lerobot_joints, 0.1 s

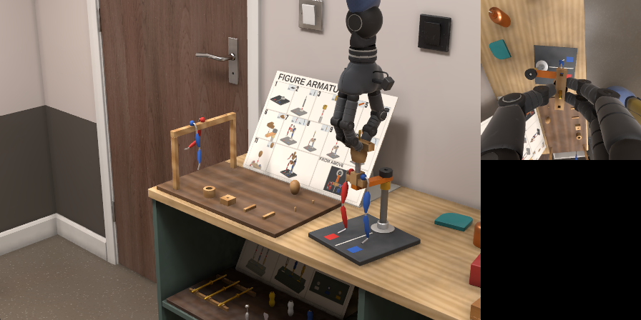R joints 85 77 -102 71 -74 4 -76, 635 -871 259, 0 0 -100, -95 32 0, 13, tips 0 -19 176, 15 16 178, -15 16 178. Torso joints 919. Base. Camera -822 -1634 825, 75 56 -35, 60 -80 -1
{"j1.pos": 84.8, "j2.pos": 77.1, "j3.pos": -101.8, "j4.pos": 71.3, "j5.pos": -73.6, "j6.pos": 3.5, "j7.pos": -76.2, "grip.pos": 8, "thumb_x.pos": 0.0, "thumb_y.pos": -19.0, "thumb_z.pos": 175.8, "index_x.pos": 15.2, "index_y.pos": 16.1, "index_z.pos": 177.9, "middle_x.pos": -15.2, "middle_y.pos": 15.9, "middle_z.pos": 177.9, "t1.pos": 918.9, "forward.pos": 0.0, "left.pos": 0.0, "turn_left.pos": 0.0}

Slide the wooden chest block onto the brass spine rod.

{"j1.pos": 84.5, "j2.pos": 77.1, "j3.pos": -101.8, "j4.pos": 71.5, "j5.pos": -73.1, "j6.pos": 3.5, "j7.pos": -76.1, "grip.pos": 0, "thumb_x.pos": 0.0, "thumb_y.pos": -4.6, "thumb_z.pos": 169.7, "index_x.pos": 15.2, "index_y.pos": 3.1, "index_z.pos": 172.9, "middle_x.pos": -15.2, "middle_y.pos": 2.9, "middle_z.pos": 172.9, "t1.pos": 919.0, "forward.pos": 0.0, "left.pos": 0.0, "turn_left.pos": 0.0}
